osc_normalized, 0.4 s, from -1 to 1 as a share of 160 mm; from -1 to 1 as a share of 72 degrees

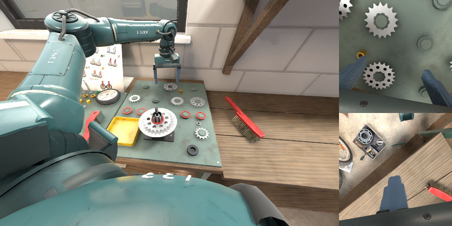R 361 -268 195, 0 0 -100, 0 100 0, 0. L 532 345 99, -2 0 -100, -65 76 1, 98. Base. Head 33 45. Camera 97 45 391, 59 39 -71, 55 -84 0

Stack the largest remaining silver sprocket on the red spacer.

[0.000, 0.000, 0.000, 0.000, 0.000, 0.000, 1.00, 0.347, 0.175, -0.249, -0.001, 0.001, 0.067, -0.78, 0.000, 0.000, 0.000, 0.000, 0.000]
